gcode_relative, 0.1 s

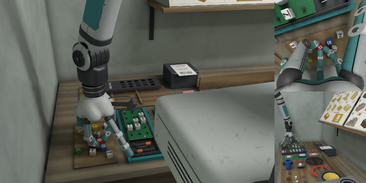R 446 281 843, 0 0 -100, -30 95 0, 15, tips 0 -16 148, 113 -37 129, 9 12 147, -9 13 147, -113 -37 129. Base. Camera -133 320 1289, 86 -23 -46, -25 -97 0

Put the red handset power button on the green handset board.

G91 G1 X0.0 Y0.0 Z0.0 A0.0 B0.0 C0.0 S0.1
M100 (index) -1.0 0.0 2.0
M100 (little) 3.0 1.0 2.0
